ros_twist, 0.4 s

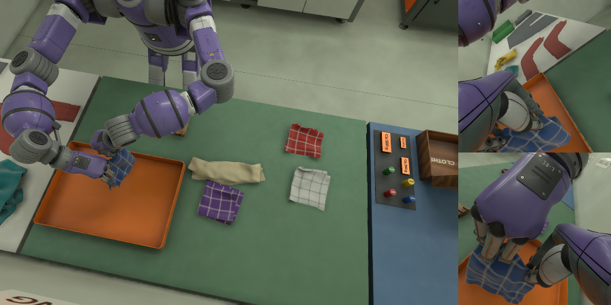R 617 17 176, -1 0 -100, 0 100 0, 1, tips 15 35 126, 22 51 126, 4 52 126, -12 47 122. L 532 19 177, 0 1 -100, 1 100 1, 1, tips 14 -37 126, 22 -52 126, 3 -53 126, -13 -47 121. Base. Camera 799 437 971, -38 -5 -93, -18 98 2

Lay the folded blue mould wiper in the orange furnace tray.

right_twist: {linear: {x: 0.009, y: -0.011, z: -0.073}, angular: {x: 0.00, y: -0.02, z: -0.02}}
right_gripper: {position: 0.000}
right_thumb: {thumb_x: 0.000, thumb_y: 0.000, thumb_z: 0.000}
right_index: {index_x: 0.000, index_y: 0.000, index_z: 0.000}
right_middle: {middle_x: 0.000, middle_y: 0.000, middle_z: 0.000}
right_ring: {ring_x: 0.000, ring_y: 0.000, ring_z: 0.000}
left_twist: {linear: {x: 0.008, y: -0.012, z: -0.074}, angular: {x: 0.00, y: 0.00, z: 0.00}}
left_gripper: {position: 0.000}
left_thumb: {thumb_x: 0.000, thumb_y: 0.000, thumb_z: 0.000}
left_index: {index_x: 0.000, index_y: 0.000, index_z: 0.000}
left_middle: {middle_x: 0.000, middle_y: 0.000, middle_z: 0.000}
left_ring: {ring_x: 0.000, ring_y: 0.000, ring_z: 0.000}
cmd_vel: {linear: {x: 0.000, y: 0.000}, angular: {z: 0.000}}
